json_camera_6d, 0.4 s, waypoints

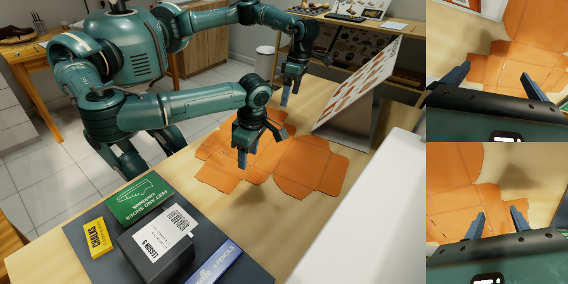R 96 42 656, 4 73 68, -54 59 -60, 55. L 265 -157 821, -3 81 59, -54 48 -69, 110. Base. Camera 1339, -1 -76 -64
{"right": {"position": [0.096, 0.042, 0.656], "rotation": [0.838, 0.352, -0.417, -0.544, 0.588, -0.598], "gripper": 0.055}, "left": {"position": [0.265, -0.157, 0.821], "rotation": [0.839, 0.338, -0.427, -0.544, 0.482, -0.686], "gripper": 0.110}, "base": [0.000, 0.000, 0.000]}

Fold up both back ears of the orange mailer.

{"right": {"position": [0.113, 0.061, 0.660], "rotation": [0.830, 0.352, -0.433, -0.556, 0.591, -0.585], "gripper": 0.055}, "left": {"position": [0.265, -0.157, 0.821], "rotation": [0.839, 0.338, -0.427, -0.544, 0.482, -0.687], "gripper": 0.110}, "base": [0.000, 0.000, 0.000]}
